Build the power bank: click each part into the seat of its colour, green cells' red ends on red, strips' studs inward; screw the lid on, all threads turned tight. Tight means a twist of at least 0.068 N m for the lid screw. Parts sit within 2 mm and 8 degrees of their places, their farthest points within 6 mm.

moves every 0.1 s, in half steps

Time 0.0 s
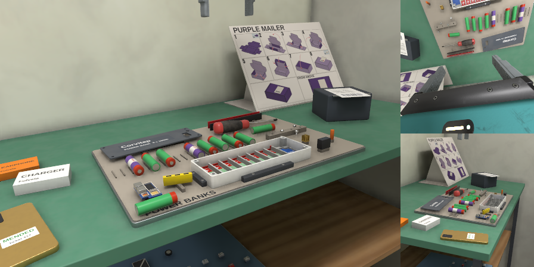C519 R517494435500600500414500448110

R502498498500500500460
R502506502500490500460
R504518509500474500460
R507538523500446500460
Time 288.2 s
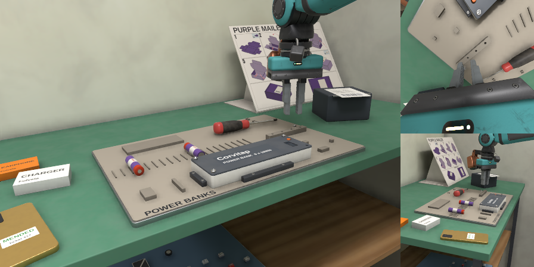C519 R553550428501600500400501492017

R527512552500404500500
R520524539500428500500
R510532520502460500500
R506530507
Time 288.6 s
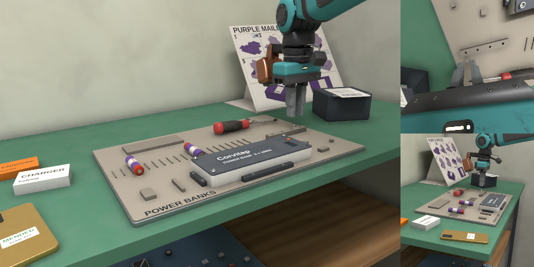C519 R557555434501600500412501453017

R502518500
R500508498500500500500
hold
hold
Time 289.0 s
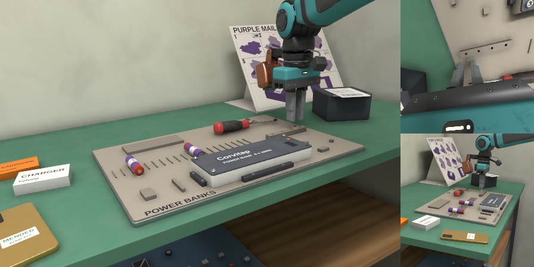C519 R557557434501600500412501452017

hold
R502506498
R502514498500500502500
R502518498
R500516498
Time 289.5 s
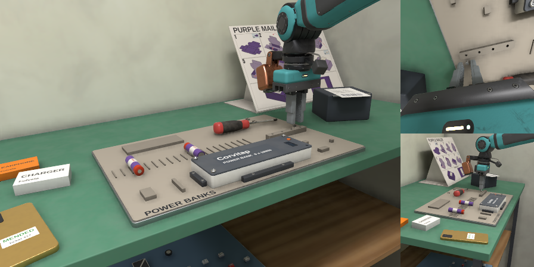C519 R557559434500600500412500452017

R500512498
R500508498
hold
hold
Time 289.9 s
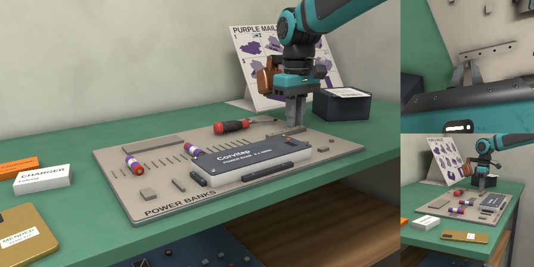C519 R557561434500600500412500452017

R500498500500500500483
hold
hold
hold
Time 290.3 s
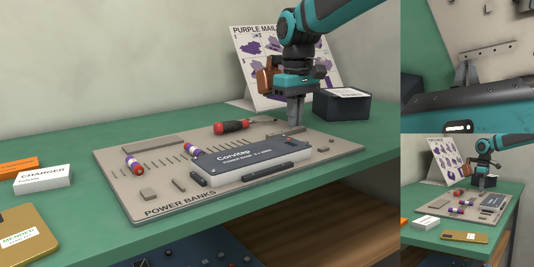C519 R557561434500600500412500452007

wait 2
R502484498
R502470498
R501448496
R499440494500494500500
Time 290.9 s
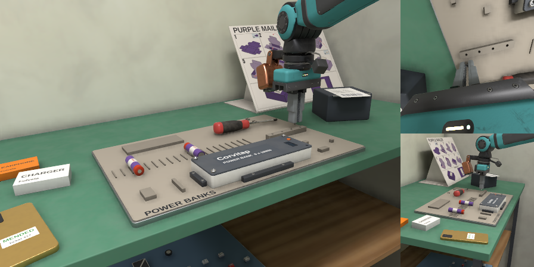C519 R557557434500600500412500452007

R497442486500476500500
R497456474500452500500
R495474456500422500500
R492488442500398500500
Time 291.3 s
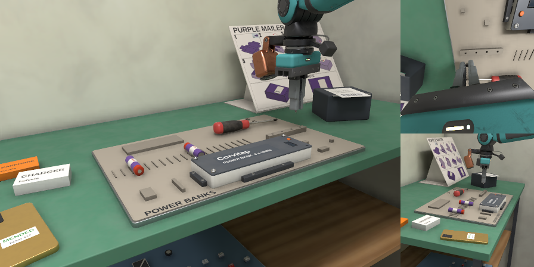C519 R556549431500600500427500432007

R491496435500382500500
R490498433500378500500
R490498433500376500500
R490498433498376500500
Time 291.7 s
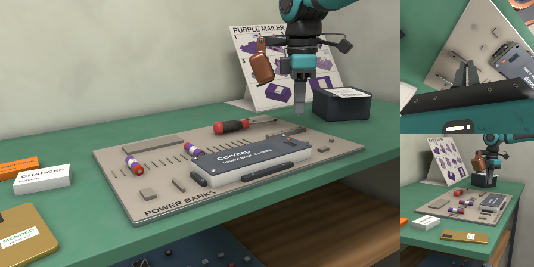C519 R554548419500600501491501400007

R490498433498376500500
R490498433498376500500
R490498433500376500500
R490498433500374500500
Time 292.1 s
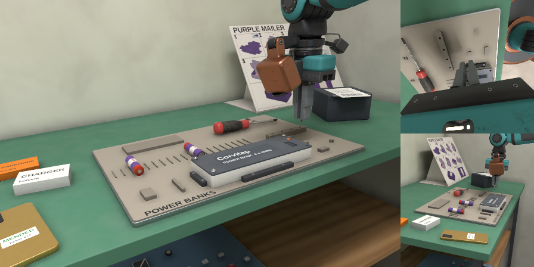C519 R553548408500600500562500421007

R490498433500376500500
R490500433498376500500
R491504435498380500500
R492508440498388500500
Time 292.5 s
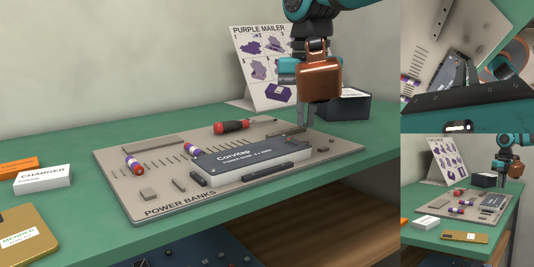C519 R551549396500600500599500485007

R494514452500412500500
R496518468500440500500
R498516482500468500500
R500512492
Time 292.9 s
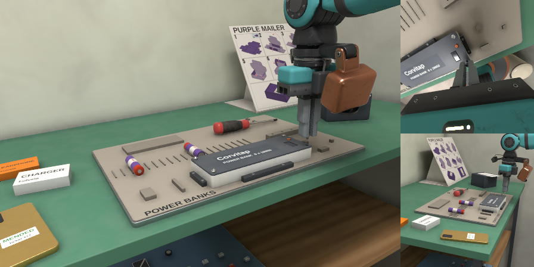C519 R550552390500600500596500528007

hold
hold
R500498500
hold
hold
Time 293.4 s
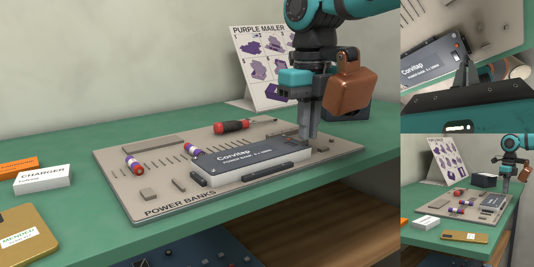C519 R550552390500600500596500530007

R502502500
R502506500
R502508500
R500508500
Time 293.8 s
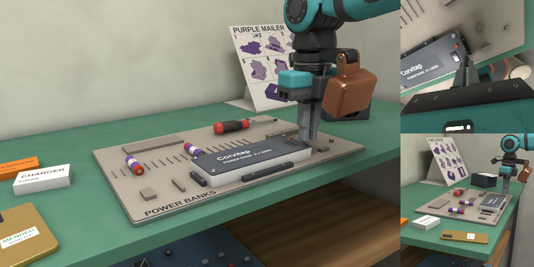C519 R550553390500600500596500530007

R500506498
R500506498
R502506498
R502506500
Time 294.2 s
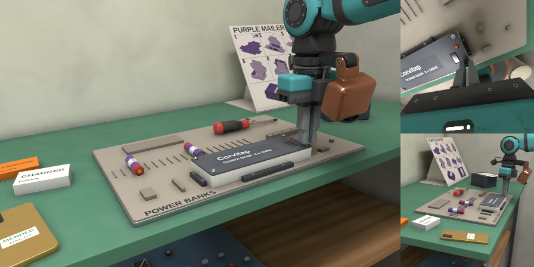C519 R550555390500600500596500530007

hold
hold
R502500500500546500500
R502500500500590500500
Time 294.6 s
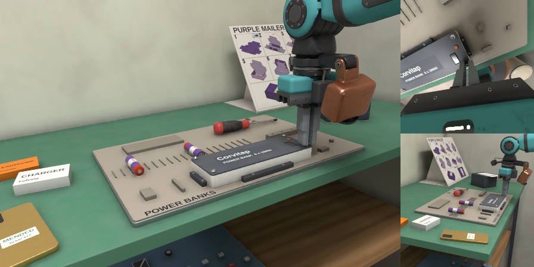C519 R550555390500600500597500524007

R500500500500626500500
R500500500500632500500
R500500500500634500500
R500500500500634500500
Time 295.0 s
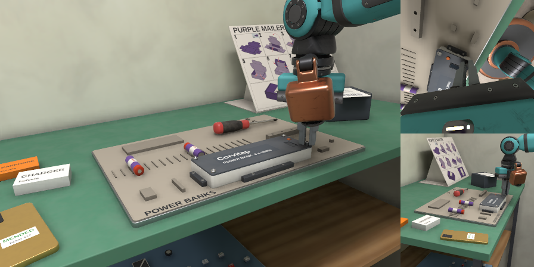C519 R550555390500600500587500450007

R500500500500636500500
R500500500502636500500
R500500500502636500500
R500500500502634500500
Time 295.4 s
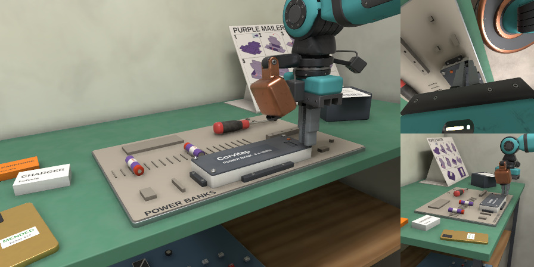C519 R550555390500600500522499402007

R500500500502634502500
R500500500502634502500
R500500500502634500500
R500500500500634500500
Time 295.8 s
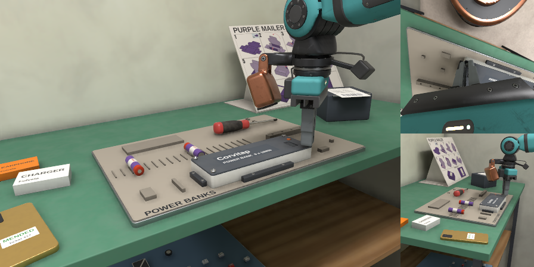C519 R550555390500600500444500417007

R500500500500634500500
R500500500502634500500
R502498500502634500500
R502498500502634500500
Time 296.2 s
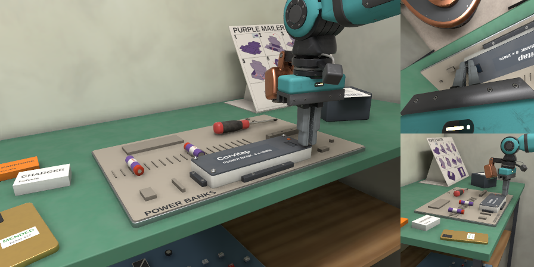C519 R550555389500600500401500484007

R502498500500634500500
R502498500500634498500
R502498500500634498500
R502498500500634498500
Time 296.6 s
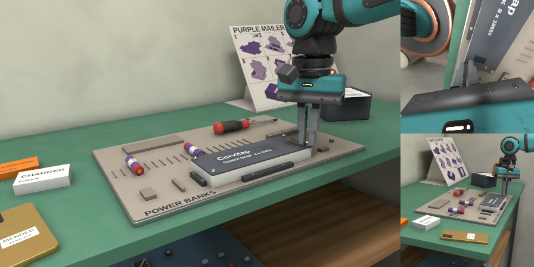C519 R550555390500600500421500561007

R502498500500634500500
R502498500500634498500
R502498500500634498500
R502498500500632498500
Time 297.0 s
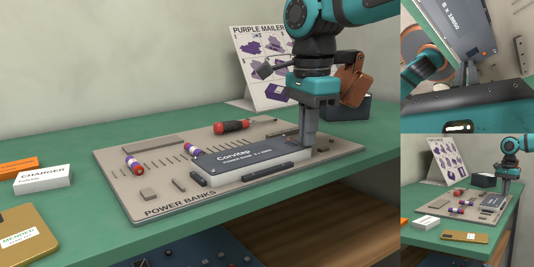C519 R550555390500600500490500600007

R502498500500632500500
R502498500500634500500
R502498500500614500500
R502498498500570500500
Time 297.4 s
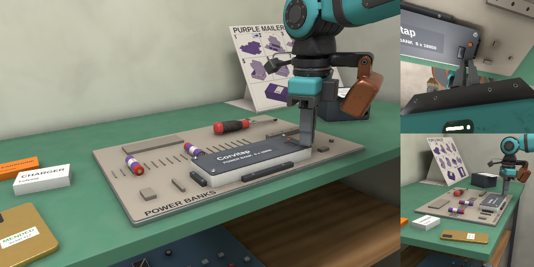C519 R550555390500600500564500577007

R502498498500530500500
hold
hold
hold
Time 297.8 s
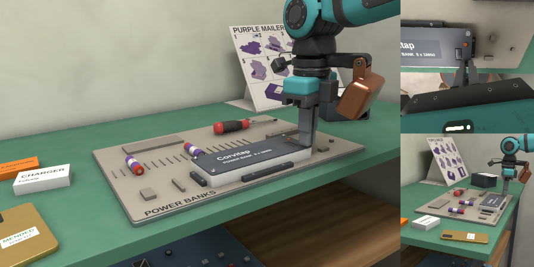C519 R550555390500600500573500568007

R502498500500454500510
R502498500500408500506
R502498500500374500500
R500498498500368500500
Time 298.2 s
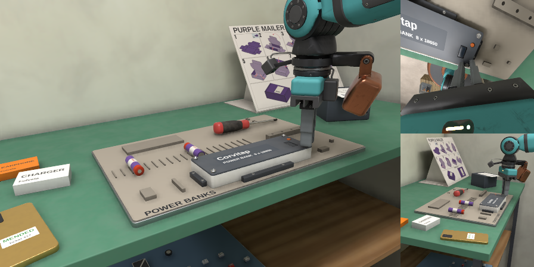C519 R550555390500600500539500592013

R500498498500366500500
R502498498500366500500
R502498498500366500500
R502498498500368500500
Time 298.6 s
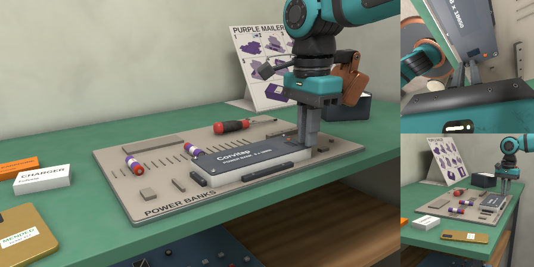C519 R550555390500600499459501591013

R500498498502366500500
R500498500502366502500
R502498500500366502500
R502498500500368500500
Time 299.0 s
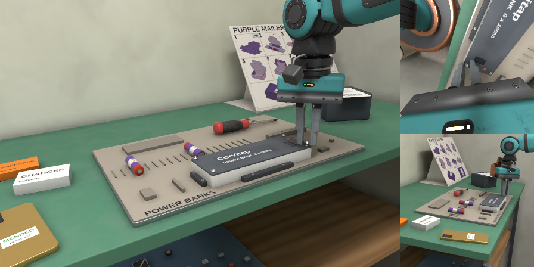C519 R550555390500600500406500533013

R502498498500366500500
R500498498500366500500
R502498498500366500500
R502498500500368500500
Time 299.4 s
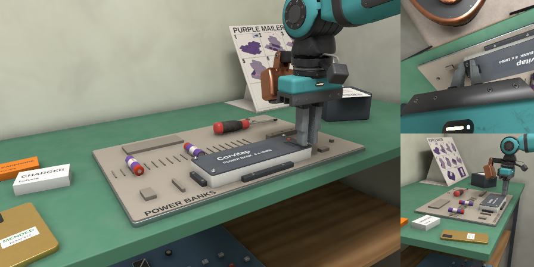C519 R550555390501600500411500454013

R502498500500366502500
R500498498500366502500
R500498498500366500500
R502498498500366500500
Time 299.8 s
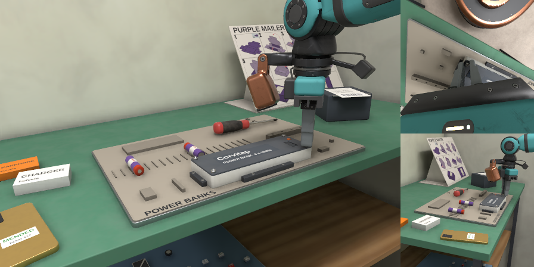C519 R550555390500600500473500404013

R502498500500366500500
R502498500500366500500
R500498498500368500500
R500498498500368500500
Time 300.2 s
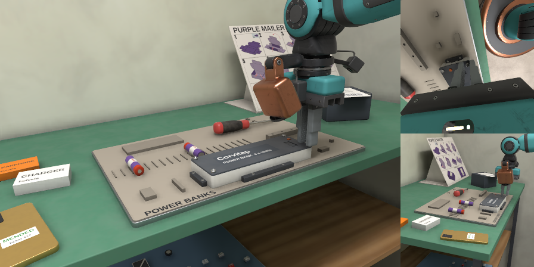C519 R550555390500600500551500414013

R500498498500366500500
R502500500500366500500
R502500500500366500500
R502498500500366498500
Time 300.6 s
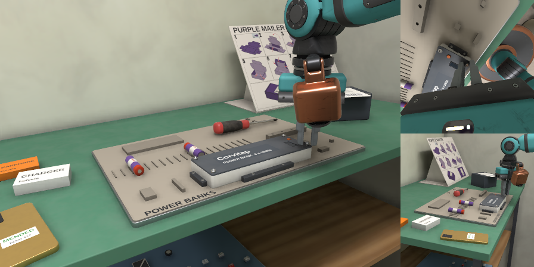C519 R550555390499600500598501479013

R500498498500388498487
R500498498500430500500
R500498498500470500500
hold
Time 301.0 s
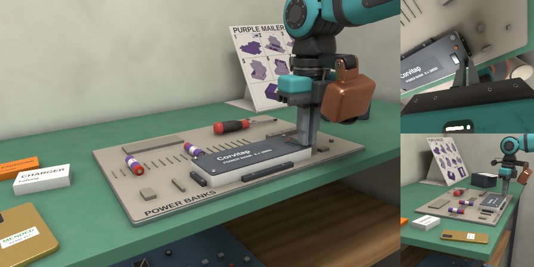C519 R550555390500600500596500529007

R502498498500520500500
R502500498500564500500
R502500498500604500500
R502500498500626500500
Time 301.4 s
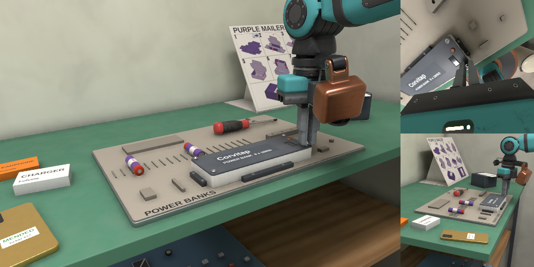C519 R550555390500600500600500499007

R502500498500632500500
R500500498500634500500
R500500498500634500500
R500500498500634502500
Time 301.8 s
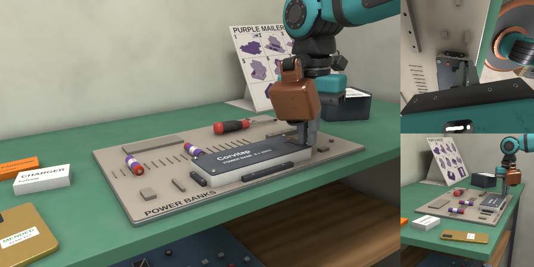C519 R550555390501600500568499427007

R500500498500634502500
R500500500500634502500
R500500500500634500500
R500500500500634500500
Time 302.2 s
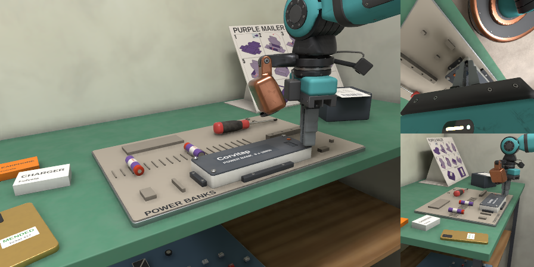C519 R550555390500600499494500400007

R500500500502634500500
R500500500502634500500
R500500500502634500500
R500500500502632500500
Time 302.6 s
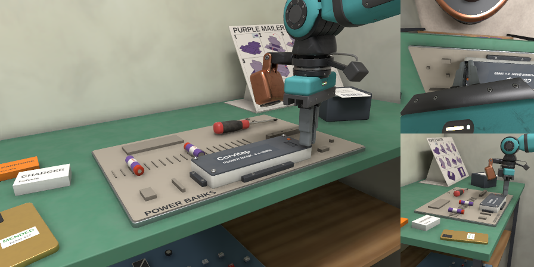C519 R550555389500600500423500436007

R500500500502632500500
R500500500500634500500
R500500500500634500500
R500500500500634500500
